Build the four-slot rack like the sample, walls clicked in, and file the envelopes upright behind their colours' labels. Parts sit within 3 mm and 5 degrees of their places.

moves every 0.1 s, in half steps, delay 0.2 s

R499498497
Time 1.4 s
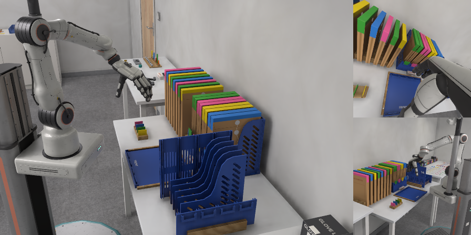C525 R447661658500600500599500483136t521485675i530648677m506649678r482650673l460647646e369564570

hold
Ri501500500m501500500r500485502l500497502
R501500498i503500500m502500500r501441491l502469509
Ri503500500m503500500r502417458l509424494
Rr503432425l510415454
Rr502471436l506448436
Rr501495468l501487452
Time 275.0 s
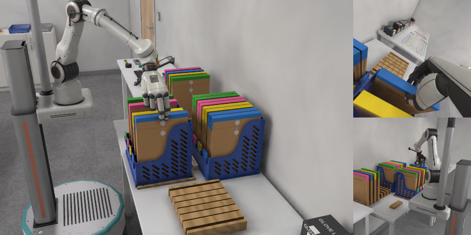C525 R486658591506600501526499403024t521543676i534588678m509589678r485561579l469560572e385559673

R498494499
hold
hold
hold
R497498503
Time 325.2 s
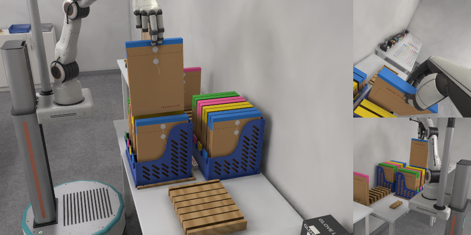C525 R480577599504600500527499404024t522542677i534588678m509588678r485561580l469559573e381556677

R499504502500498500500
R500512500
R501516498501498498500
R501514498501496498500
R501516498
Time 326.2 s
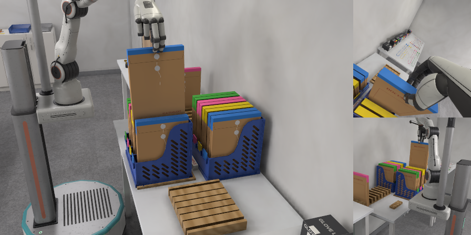C525 R481585598504600501529499404024t522542677i534588678m509588678r485561580l469559573e379555678

R499514502
R499512504
R497506503
hold
hold
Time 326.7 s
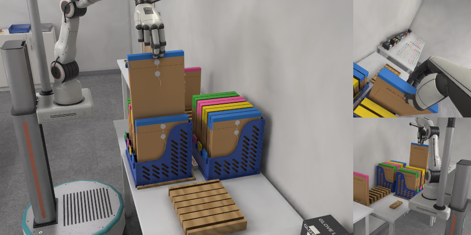C525 R481591598504600500529499404024t522542677i534588678m509588678r485561580l469559573e377554679

hold
R499506502
R499520502
R501540503
R500554504500500500500
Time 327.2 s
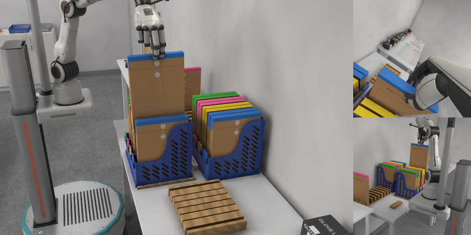C525 R481592598505600500529499404024t522542677i534588678m509588678r485561580l469559573e377554679

R502570505
R505578504
R505578504
R503570503500500500500
R501556503
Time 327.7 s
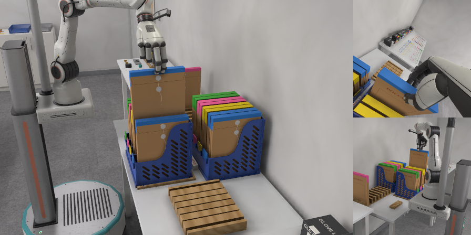C525 R483610598504600501530500404024t522542677i534588678m509588678r485561580l469559573e375553680

R501546503
R499544504
R497548503
R493556502
R493566502
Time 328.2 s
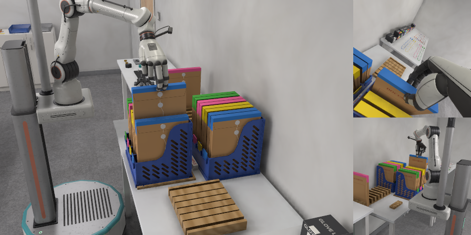C525 R484627599504600501530500405024t522542677i534588678m509588678r485561580l469559573e376554680

R493572502t500521494i499491497
R493570502
R493560502
R492546503
R495530502
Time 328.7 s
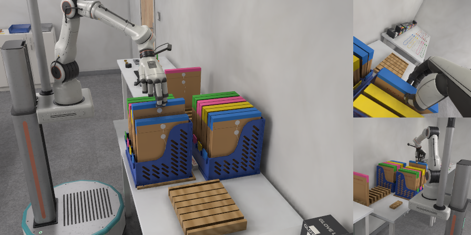C525 R483647599504600501530500405024t522542677i534588678m509588678r485561580l469559573e379555678

R497514501
R497502501
hold
hold
hold
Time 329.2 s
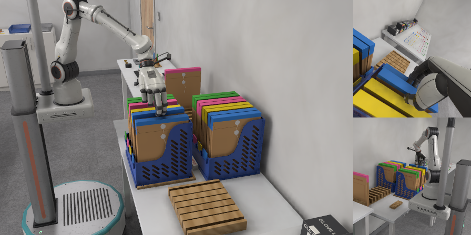C525 R482656599504600501530500405024t522542677i534588678m509588678r485561580l469559573e380556677

hold
R499494502500502500500
hold
R499494504500502500500
hold
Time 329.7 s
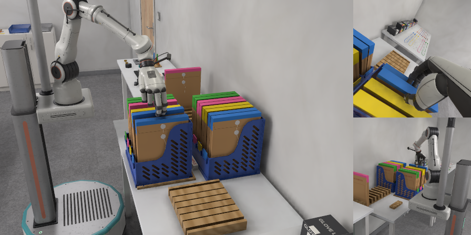C525 R482656599504600501529500404024t522542677i534588678m509588678r485561580l469559573e380556677

R499494502
hold
R497498501t501516495i499494498m499491496
Rt500506499i500498500m500497499
Rt500499500i500501500m500501500
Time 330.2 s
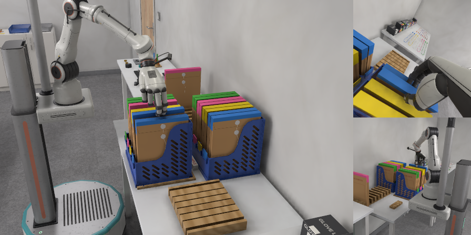C525 R483656599504600501528500404024t522542677i534588678m509588678r485561580l469559573e381556677

Rt500499500i500501500m500501500
R497496501500502500500t500497500i500503500m500504500r500499501l500499501
Rt500496500i500506500m500507500r500496504l500499502
R499500504500500500500r501496506l501497507
Ri499503500r500498508l501499505
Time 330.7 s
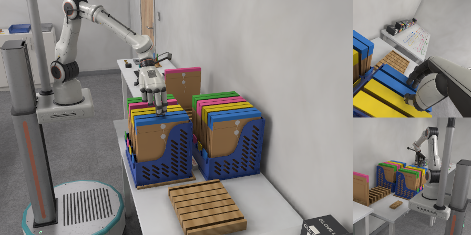C525 R482655599504600501528500404028t521541677i534590678m509590678r485561580l469559573e381556677

Rl501499503
Rr500499504l500500502
Rr500500503l500500502
Rr500500503l501500502
Rr500500503l501500502
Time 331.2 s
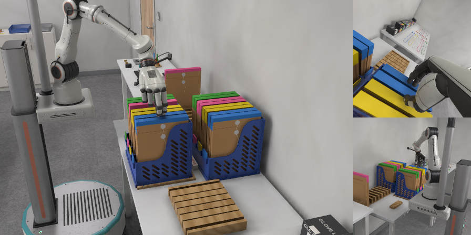C525 R483655599504600501528500404036t521538677i533595678m509595678r486557589l469556579e381556677

R499498502r500500503l501500502
R509494505l500500502
R523492513l500499502
R546494526499500502500
R567496538
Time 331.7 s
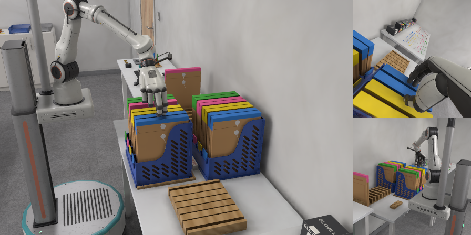C525 R483655600504600501528500404036t521538677i533595678m509595678r486557594l470556583e381556677

R583498546499500502500
R588498550499500502500
R588498550499500502500
R581498546499500502500
R561502536
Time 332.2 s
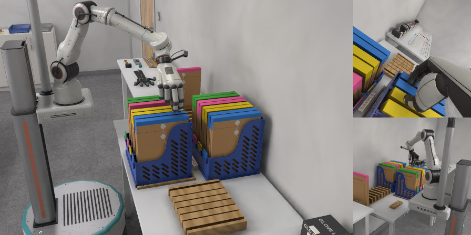C525 R502654610502600500527500404036t521538677i533595678m509595678r486557594l469555584e394562677

R538508523
R515520510
R499530502
R488524498
R487506495
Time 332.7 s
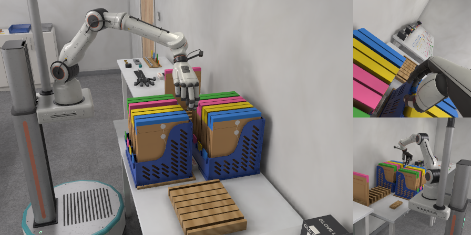C525 R517657618500600500527500404036t521538677i533595678m509595678r486557594l469555584e406570678

R490496492
R493496491
hold
hold
hold
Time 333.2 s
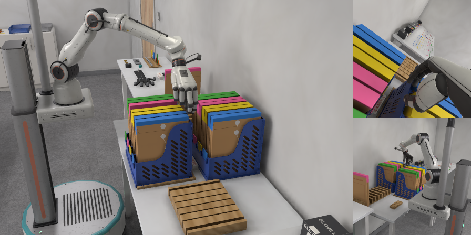C525 R516660616501600500528500404036t521538677i533595678m509595678r486557594l469555584e405569677

hold
R494498500
hold
R494498500
hold
hold
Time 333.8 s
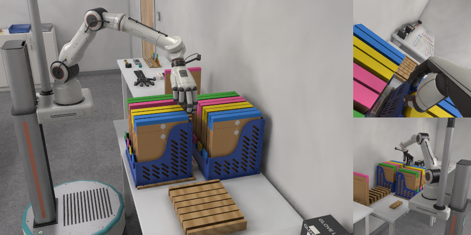C525 R515660616501600500528500404036t521538677i533595678m509595678r486557594l469555584e404569677

Rm499499500
R497496501
R501486503
R505474504
R504460512
R503456525500502500500
R504460553m501501500
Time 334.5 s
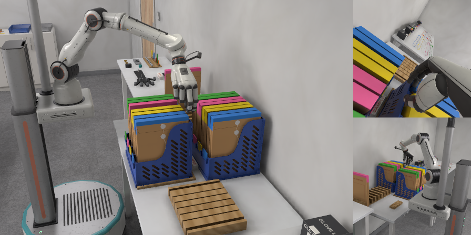C525 R516657616501600500527500404035t521538677i533595678m508595678r486557594l469555584e404569677

R502468580
R501478599
R501484605500502500500
R501488610
R500492611
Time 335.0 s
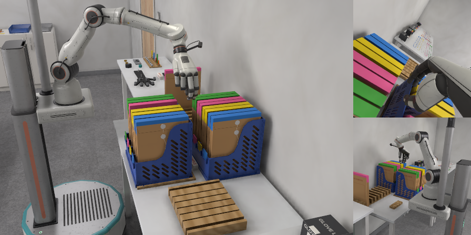C525 R517648635502600500526499404036t521538677i533595678m509596678r486557594l469555584e402566684

R500492611502500501500
R499494609
R497496608
R499496609503500499500
R497496608
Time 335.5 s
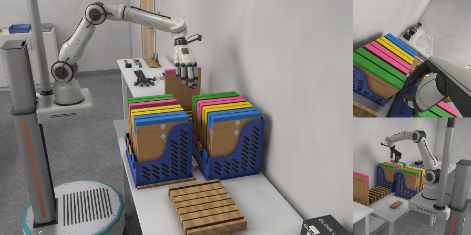C525 R518646666502600499525499403036t521538677i533595678m509596678r486557594l469555584e401564694

R497496610
R497496610
R495498609503500499500
R493498609
R492498606503500499500
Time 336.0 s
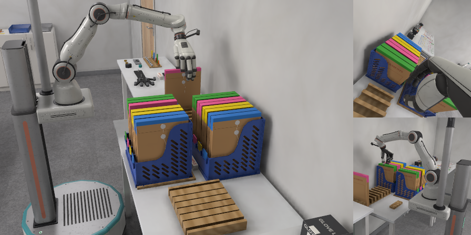C525 R518646696503600500525499403036t521538677i533595678m509596678r486557594l469555584e402566704

R494498607
R492500610503498499500
R491498608
R490498605503500497500
R489502607501500496500
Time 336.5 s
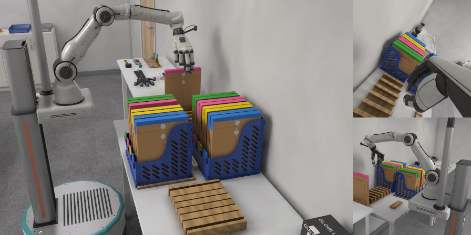C525 R516646726505600500525499403036t521538677i533595678m509596678r486557594l469555584e404570716

R487504606501498496500
R487504606503498497500
R486506604503498497500
R488512600503498497500
R489516590501498496500
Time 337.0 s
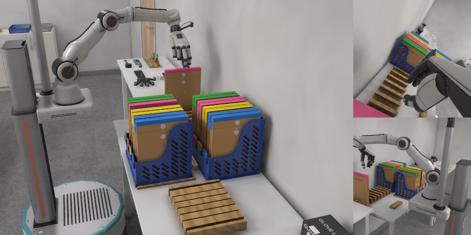C525 R514646757508600501525499403036t521538677i533595678m509596678r486557594l469555584e407578729

R493516564501498496500
R497514537
R499506515
hold
hold
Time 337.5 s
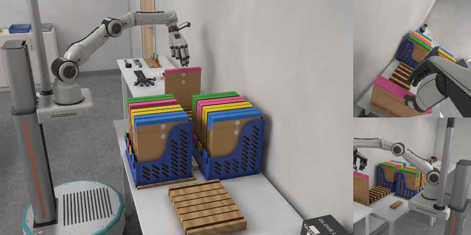C525 R512651776511599501526498404036t521538677i533595678m509596678r486557594l469555584e410590741

hold
hold
hold
R500498494
R501498492
hold
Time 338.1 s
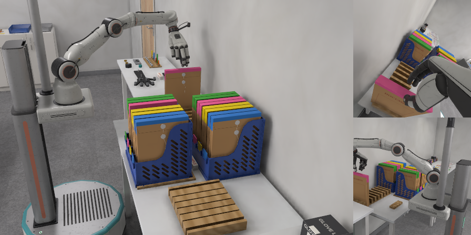C525 R512651776511599502527499404036t521538677i533595678m509596678r486557594l469555584e410590741

hold
hold
R494506498
R494516500501500498500
R496522500
R498522499
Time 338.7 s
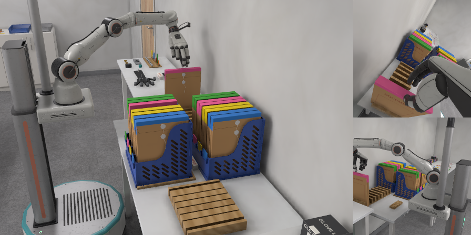C525 R512651775511599502527499404036t521538677i533595678m509596678r486557594l469555584e410589740

R501522498
R501522496
R501520496
R499518497
R499510497
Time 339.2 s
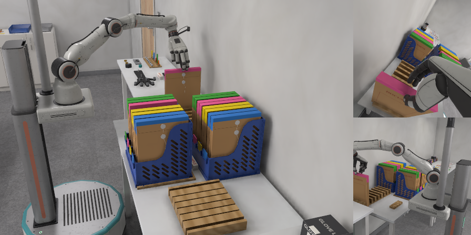C525 R512658776511599502527499404036t521538677i533595678m509596678r486557594l469555584e410590740

hold
hold
Rt500503500i500497500m500497500
Rt500505500i500495500m500495500
Rt500505500i500495500m500495500
Rt500499500i500495500m500495500
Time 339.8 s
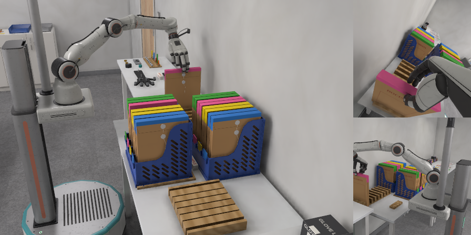C525 R512661776511599502527499404035t521538677i533594678m509595678r486557594l469555584e410590741

Ri500499500m500495500
Rt500505499i500498499m500499499r500501499
Rt501515496i499495498m499498498r500501497l501501498
R499498497t502523494i499492497m499494497r500500496l501501496
Rt502522494i499490497m499491497r500500496
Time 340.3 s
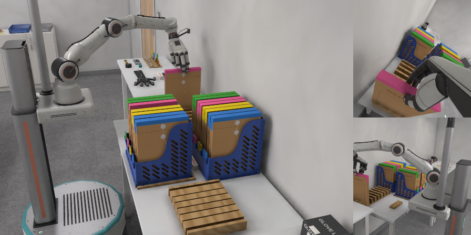C525 R512661776511599502527499404028t521539677i534589678m509588678r486557594l469555584e410590741

Rr500500496l501501496
Rt502520494m500491496r500500496l501501497
Rr500501496l501501497
Rr500501496l500501497
R499496497
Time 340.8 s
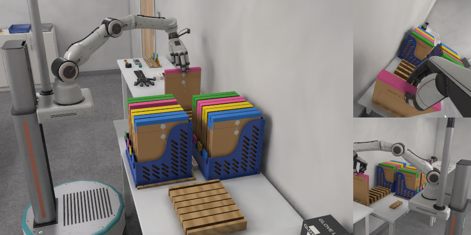C525 R512661776511599502526499404024t521543676i534589678m509589678r486557588l470557578e410590741

R499486497r499501496l500501497
R499472497
R499450497r500501497l500501497
R498432493
R497414484i498489497r500502498
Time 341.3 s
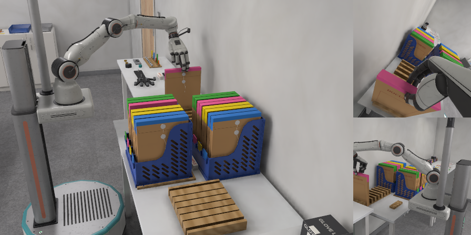C525 R513659776511599502526499404024t521543676i534589678m509590677r486558582l470559574e410590741

R499406474
R499406459503502499500
R498414444500504500500
R497422430500506500500
R498432422500506500500
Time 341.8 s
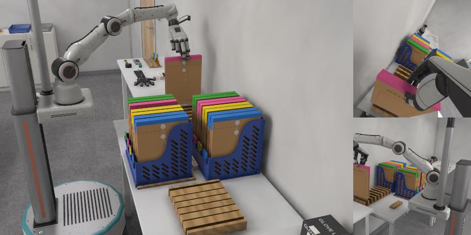C525 R513638771512599503526500403024t521543676i534589678m509589677r486560580l469559572e409586738

R497438418500504500500
R496438415498504499500
R495436417497506501500
R495432419
R493432418500504500500
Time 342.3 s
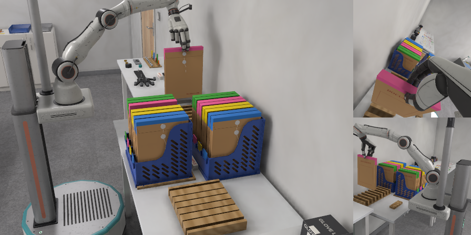C525 R513620751512599502522500402024t521543676i534589678m509589677r486560580l469559572e405575727

R487432416
R486436413498504499500
R485440409
R483448410
R481450409500502500500
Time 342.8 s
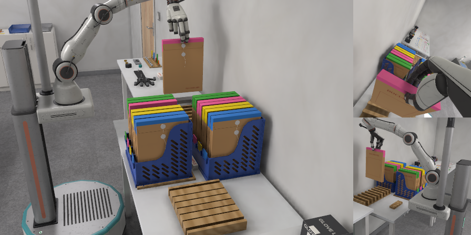C525 R511602728512599502518500402024t521543676i534589678m509589677r486560580l469559572e401568717

R478450412
R477450414
R473448413498500499500
R470450411
R466454408
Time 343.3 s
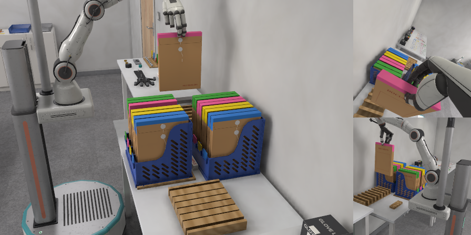C525 R506589704512599502517500401024t521543676i534589678m509589677r486560580l469559572e393561707

R463458405498498499500
R463464407
R461468410499498497500
R461472412
R458470413498498499500
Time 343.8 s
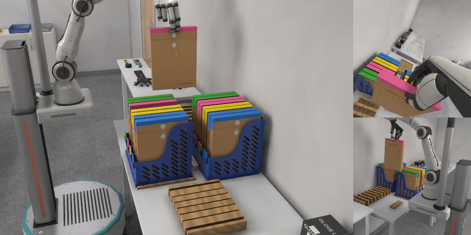C525 R497578679513599502518500402024t521543676i534589678m509589677r486560580l469559572e383555698

R458470413498496499500
R453468409498496499500
R448470405498496499500
R448474405498496499500
R451484411499496497500t503520494m499491497r499501499
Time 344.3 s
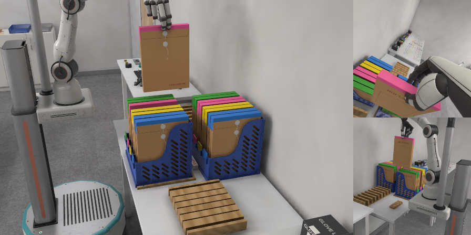C525 R486572654513599503522500402024t521543676i534589678m509589677r486560580l469559572e371551692

R454496418497496497500
R461510434
R472520451498498499500
R484524470
R489524483
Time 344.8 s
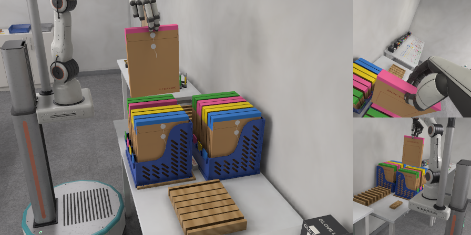C525 R474570631514599503526499403024t521543676i534589678m509589678r485561579l469559572e362550691

R495518496
R497512501
hold
hold
hold
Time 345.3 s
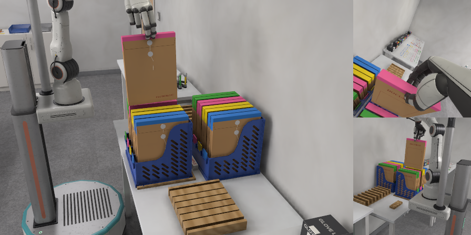C525 R472577626514599503527499404024t521543676i534589678m509589678r485561579l469559572e358549691

hold
hold
hold
R497496503
hold
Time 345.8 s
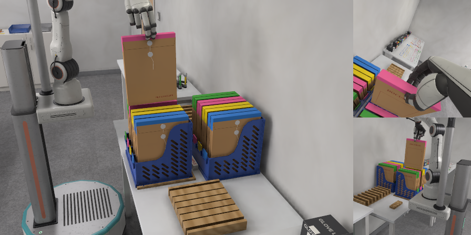C525 R472577626514599503526499404024t522543676i534589678m509589678r485561579l469559572e358549691

R497496503
hold
hold
R499496502498500499500
R499498502496500499500
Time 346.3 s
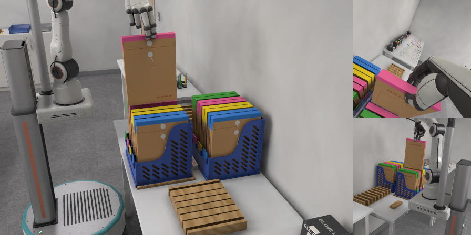C525 R472577627514599503526499404024t521543676i534589678m509589678r485561579l469559572e358549692

R499498502496500499500i498488496m500492497
R498498499
hold
R497498501
hold
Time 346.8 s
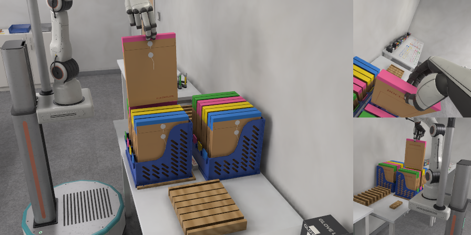C525 R472578627515599500526496404024t521543676i533589678m509589678r485561579l469559572e357549692

hold
hold
R497498501
R498504499
R498506499
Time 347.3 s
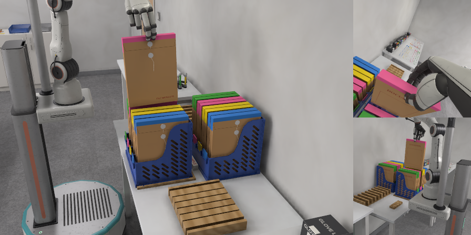C525 R472578627515599501526497404024t521543676i533589678m509589678r485561579l469559572e357549692

R497506501
R496506500
R496506500500502500500
R497506501
R497506501
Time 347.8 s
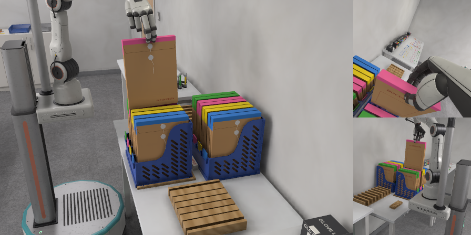C525 R472581626515599501526497404024t521543676i533589678m509589678r485561579l469559572e356549692

R497506501
R497506501
R497506503
R497506503
R497504501
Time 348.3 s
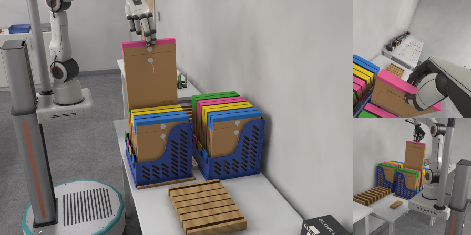C525 R472584626515599500526497403024t521543676i533589678m509589678r485561579l469559572e355549693

R499506502
R499506502
R497506501
R497506501
R497506501
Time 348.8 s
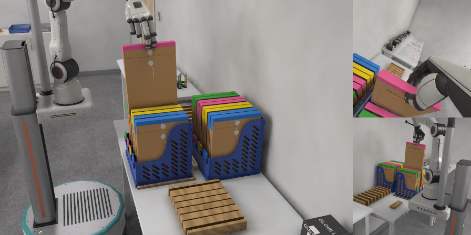C525 R472587627515599500526497403024t521543676i533589678m509589678r485561579l469559572e354549693

R497506501
R497506501
R498506499
R500506500
hold
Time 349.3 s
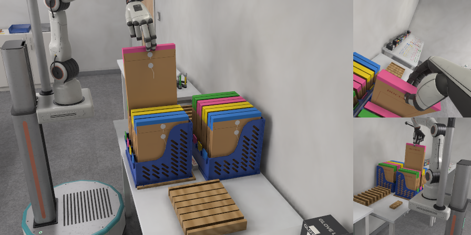C525 R472590627515599500526497403024t521543676i533589678m509589678r485561579l469559572e353549693

hold
hold
R497506501
R499520502
R501538503502500501500
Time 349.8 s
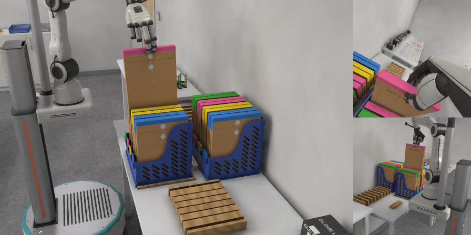C525 R472592627515599501526497403024t521543676i533589678m509589678r485561579l469559572e354549693

R503554503
R505572504
R507582505
R507578505
R505570504
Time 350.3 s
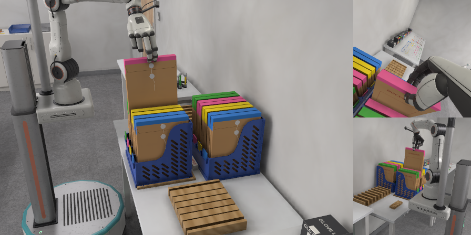C525 R473605627514599501526498403024t521543676i533589678m509589678r485561579l469559572e353549693

R503558503
R502548501
R498544499t502519495
R496548500
R494556500
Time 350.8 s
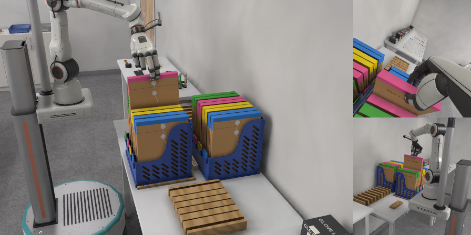C525 R475625628514599501526498403024t521543676i533589678m509589678r485561579l469559572e355549693

R494564498
R494570498
R494568498
R494558500
R494546500
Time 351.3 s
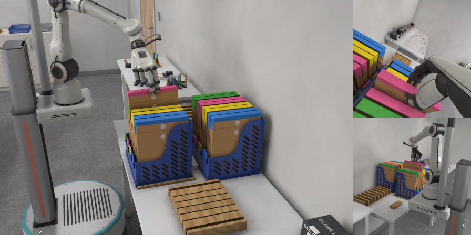C525 R474643628514599502526498403024t521543676i533588678m509589678r485561579l469559572e359549691

R496530500
R496516500
R498502499
hold
hold
